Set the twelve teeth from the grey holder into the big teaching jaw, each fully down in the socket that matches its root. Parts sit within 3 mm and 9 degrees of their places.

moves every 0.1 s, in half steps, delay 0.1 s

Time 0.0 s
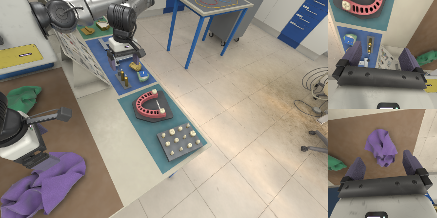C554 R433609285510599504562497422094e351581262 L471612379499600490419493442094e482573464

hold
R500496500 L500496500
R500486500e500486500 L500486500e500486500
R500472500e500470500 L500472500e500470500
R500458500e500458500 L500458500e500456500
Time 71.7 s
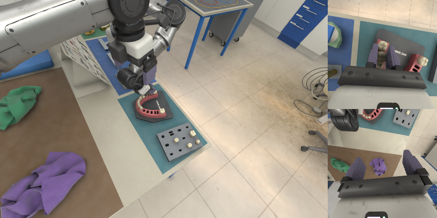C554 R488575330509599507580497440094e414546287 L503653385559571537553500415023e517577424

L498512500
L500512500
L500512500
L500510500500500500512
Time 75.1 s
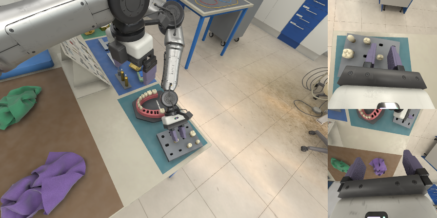C554 R488575330509599507580497440094e414547287 L536652315535558426410500457030e515575413

L500526502
L498532502
L498530500500500500469
L500524498
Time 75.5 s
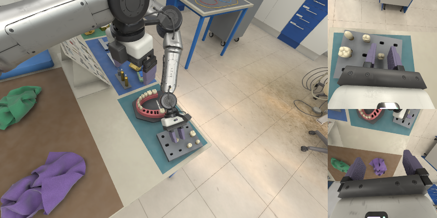C554 R488575330509599507580497440094e414547287 L536658316535558426410500457030e513580413

L500514498
hold
L500502502
hold
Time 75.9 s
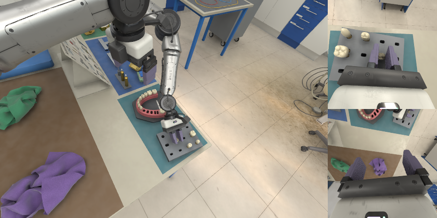C554 R488575330509599507580497440094e414546287 L536660315535558426410500457019e512582413

hold
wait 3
L500476500
L498448502500498500500
L492416515500482500500
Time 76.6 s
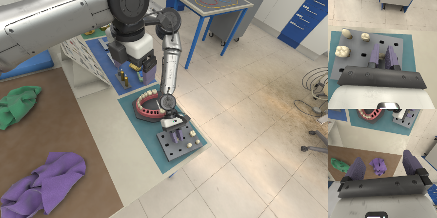C554 R487575330509599507580497440094e414547287 L535657316535558426410500457018e513581413

L476408533500466500500
L457432558500448500500
L443468577502436502500
L436490584502430500500e498510498
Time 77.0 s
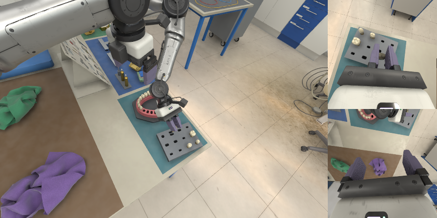C554 R488575330509599507580497440094e414547287 L529642324554558439425500434018e518567417

L436498584500428500500e490524483
L437502582500428498500
L437506582502430500500
L441520576502438500500
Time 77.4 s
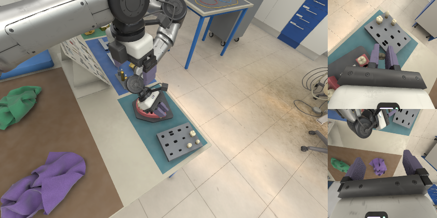C554 R488575330509599507580497440094e414547287 L514641344578558477472500404018e516573415

L449532565500450500500
L467538540500468498500
L484534518500482500500
L497520504
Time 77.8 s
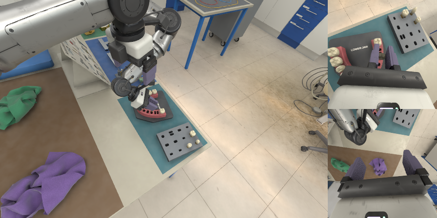C554 R488575330509599507580497440094e414547287 L507648353582558498497500400018e512583413

L500508502500498500500
hold
hold
hold
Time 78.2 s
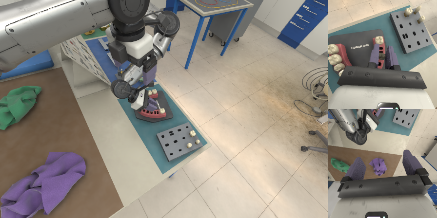C554 R488575330509599507580497440094e414547287 L507649354582558498498500400018e511584413

hold
L502504500
L502510500
L500512500
L498512500
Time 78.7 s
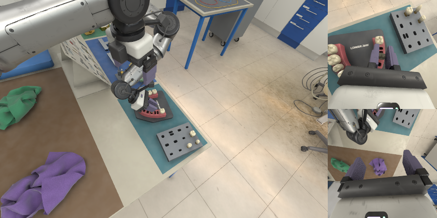C554 R488575330509599507580497440094e414547287 L507650353582558498498500400018e511585413

L500512500
L500512500
L500512500
L500512500
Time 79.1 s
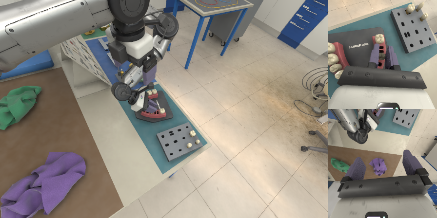C554 R488575330509599507580497440094e414547287 L507653353582558498498500400018e511586412

L500512500
L500510500
L500512500
L500512500
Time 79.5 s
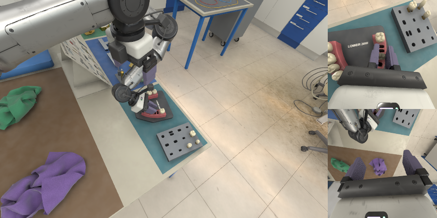C554 R488575330509599507580497440094e414547287 L507655354582558498498500400018e510587412

L500510500500500500513
hold
hold
hold
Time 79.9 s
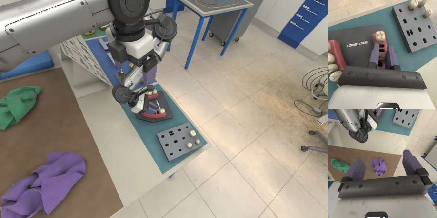C554 R488575330509599507580497440094e414547287 L507656354582558498498500400020e509588412

hold
hold
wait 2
L500474500
L505448493500504500500
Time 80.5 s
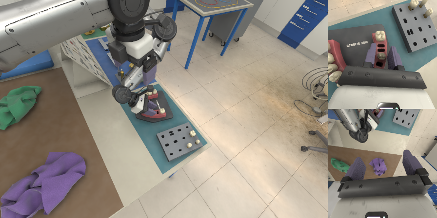C554 R488575330509599507580497440094e414547287 L507656354582558498498500400031e510587412

L534440468500520500500e525442503
L565448438500540500500
L587468417500556500500
L592488408500566500500
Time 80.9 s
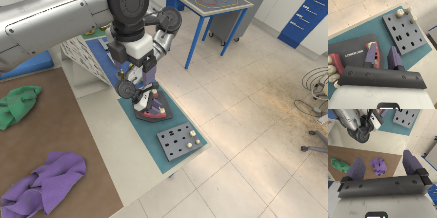C554 R488575330509599507580497440094e414547287 L516645345580558483479500402031e515575414

L592498408500572498500
L590498409498574498500e509470505
L590500409498572500500
L588504411498568500500
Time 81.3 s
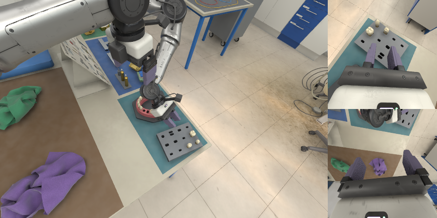C554 R488575330509599507580497440094e414547287 L533645328566557450439500420031e517570416

L576518424500558500500
L557532441500544500500
L532538466500528500500
L512536486500514502500
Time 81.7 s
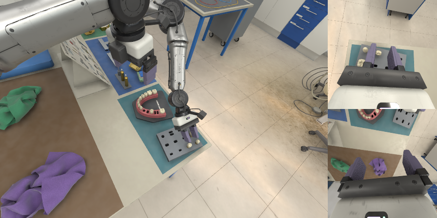C554 R488575330509599506580497440094e414546287 L550648311539557427412500453031e512575407

L504524498
hold
L500502500
hold
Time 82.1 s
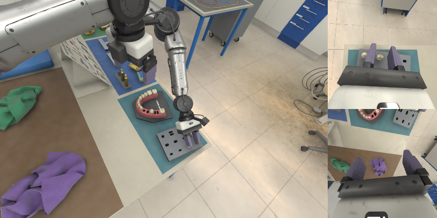C554 R488575330509599507580497440094e414546287 L551652310535557426410500457031e511578406

hold
hold
hold
L500514500498502498500
L500528500
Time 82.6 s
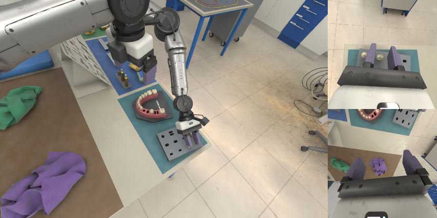C554 R488575330509599507580497440094e414546287 L551652310535557426410500457031e510580407

L498534502
L500528498500500500469
L500522500
L500514500
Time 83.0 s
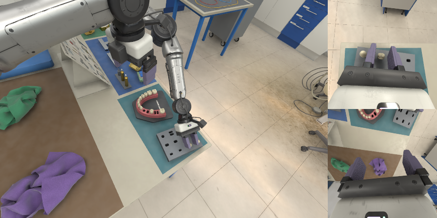C554 R488575330509599507580497440094e414546287 L551659310535557425409500457031e507586406

hold
L500502500
hold
L500500500
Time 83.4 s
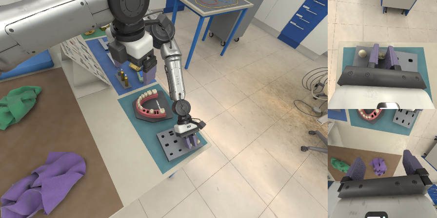C554 R488575330509599507580497440094e414546287 L551660310535557425410500457019e507587406

hold
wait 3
L500474500
L498444500500498500500
L491412507500490500500
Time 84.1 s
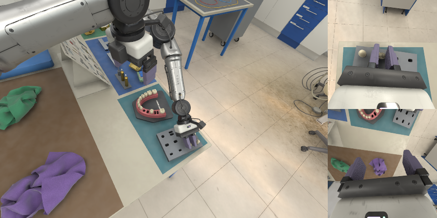C554 R487575330509599507580497440094e414547287 L551659310535556425409500458018e508586406

L477400523500478500500
L446422551502464502500
L419456576502454502500
L402484588502446502500
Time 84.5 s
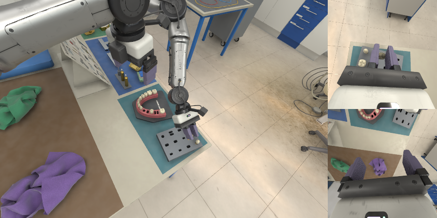C554 R488575330509599507580497440094e414547287 L543639317549557433419500441018e517563415

L398496589500442500500
L398502589500440500500
L398504591500440500500e490532485
L398506591502442500500
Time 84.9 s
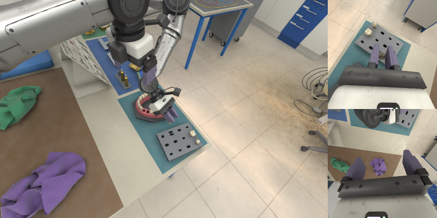C554 R488575330509599507580497440094e414547287 L522638336571557458449499414018e517567417

L402510586502448500500
L422530568502462500500
L447550547500476500500
L473552523500488500500
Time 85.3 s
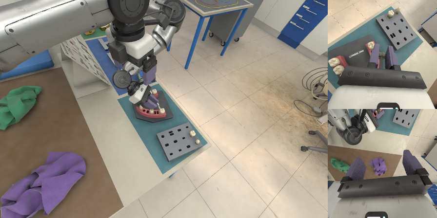C554 R488575330509599507580497440094e414547287 L504642352580557482479500402018e514578413

L491540507
L500522500
hold
L500500500
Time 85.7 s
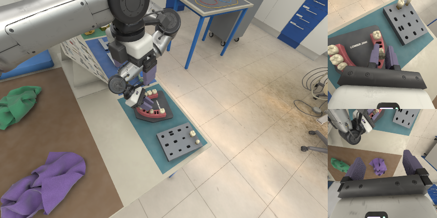C554 R488575330509599507580497440094e414547287 L502649354581557485482500402018e512581413

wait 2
L500502500
L500506500500498498500
L500508500
L500510498
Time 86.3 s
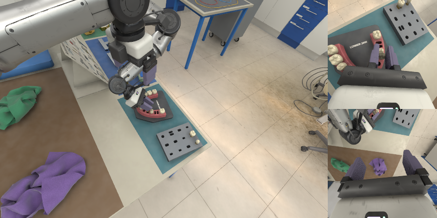C554 R488575330509599507580497440094e414547287 L502650354581556486483500401018e512582412

L500512500
L500512500
L498512500
L500512500
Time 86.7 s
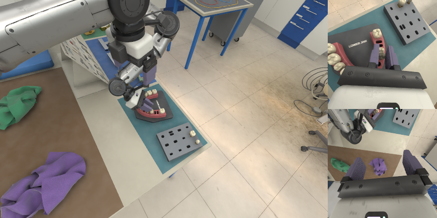C554 R488575330509599507580497440094e414547287 L502652353581556486483500401018e511584412

L500512500
L500512500
L500512500
L500512500
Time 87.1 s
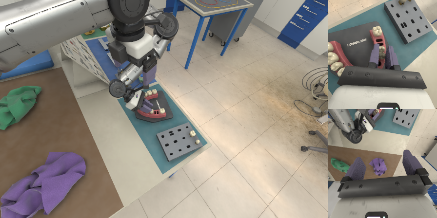C554 R488575330509599507580497440094e414547287 L502654354581556486483500401018e510585412

L502512500e497500494
L502510500500500500513
hold
hold
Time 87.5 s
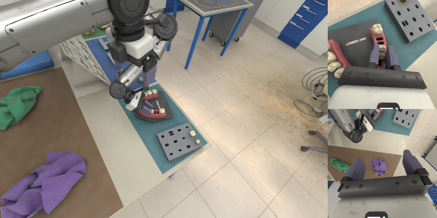C554 R488575330509599507580497440094e414547287 L502656354581556486483500401018e510585411

hold
hold
L500500500
hold
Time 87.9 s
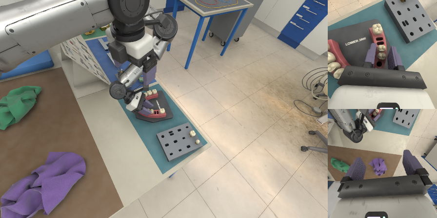C554 R488575330509599507580497440094e414547287 L502657353581556486483500401031e510586411

hold
L500474500500500500505
L506450497500504500500
L540440479500516500500
L576448461500532500500
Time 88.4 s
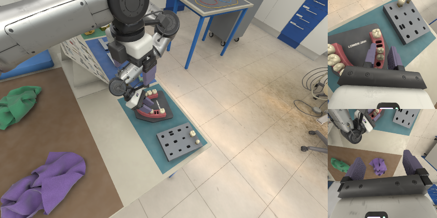C554 R488575330509599507580497440094e414547287 L504649352580557482478500402034e513580413

L604466447500546500500
L614486442500558500500
L618498440500564500500e523470556
L617500438500566502500
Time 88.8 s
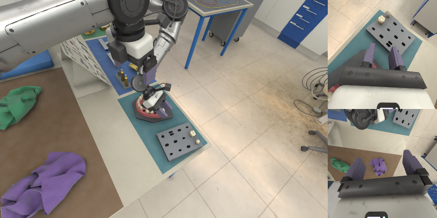C554 R488575330509599507580497440094e414547287 L527644340568556453443500418036e519569423

L616502440500564502500
L612502442498560500500
L595518452498550500500
L572532463500538500500
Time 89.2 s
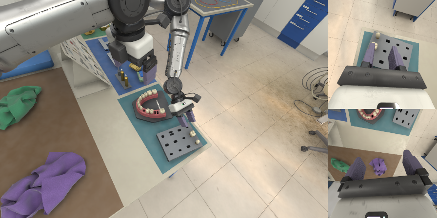C554 R488575330509599507580497440094e414547287 L548645329546557432417500444036e520567425

L542540479500522500500
L517536492500512500500
L504524500
hold
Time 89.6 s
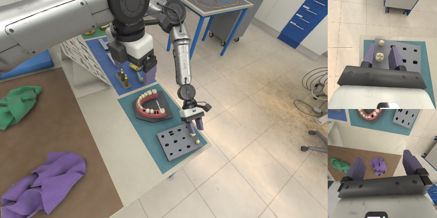C554 R488575330509599507580497440094e414547287 L556652326535557426410500457036e517577422

hold
hold
hold
L500512498
L502526496
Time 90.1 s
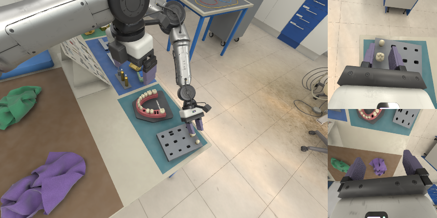C554 R488575330509599507580497440094e414547287 L556653326535557426410500457036e517577422

L500532496
L500530500500500500464
L502522502
L500514500
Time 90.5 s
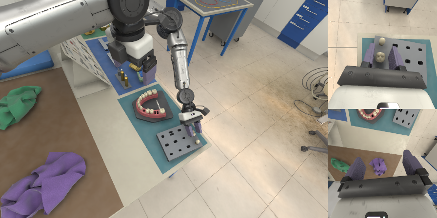C554 R488575330509599507580497440094e414547287 L556658325535557426410500457036e514583420

hold
hold
hold
L498478500
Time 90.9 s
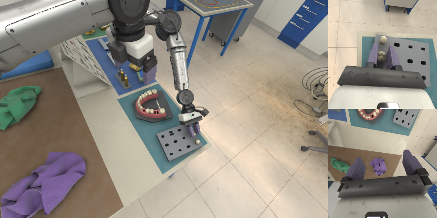C554 R488575330509599507580497440094e414547287 L556660325535557426410500457023e514585420

L496448500500498500500
L489414505500484500500
L478402517500466502500
L452424536500448502500e520418518
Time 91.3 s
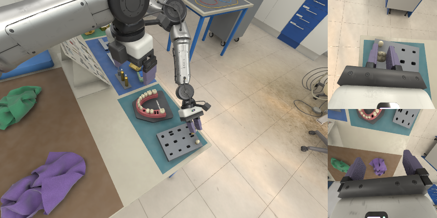C554 R488575330509599507580497440094e414547287 L554644326543556430415500447023e519568421

L430458553502436502500e510468517
L417486560502432500500
L418494556502430500500
L420498554502428500500
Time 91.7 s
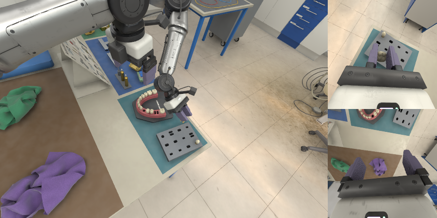C554 R488575330509599507580497440094e415547287 L538638338570557457448499414023e520565423

L418502556502428500500
L413506561500428500500
L411510561500432500500e474538451
L423526550502446498500e472538455
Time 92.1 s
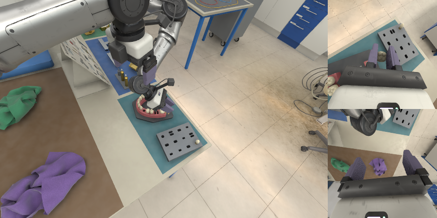C554 R488575330509599507580497440094e415547287 L520639350582557496495499400023e516572415

L444544535502462498500e474544465
L468548522502478500500e480544482
L489538509
L500520500
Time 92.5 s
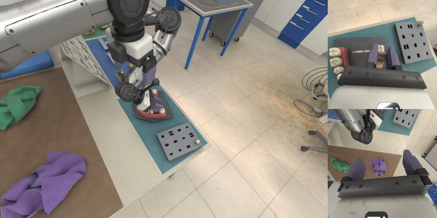C554 R487575330509599507580497440094e414546287 L513648355582557511514500401023e512580410

hold
hold
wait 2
L500500500
L500502500
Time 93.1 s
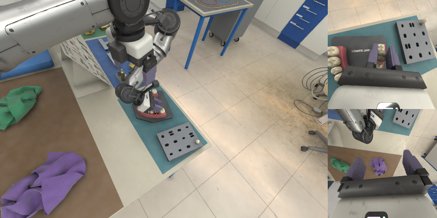C554 R488575330509599507580497440094e414547287 L513649354582557511513500401023e511581410

L500506500
L500510500
L498512500
L500512500
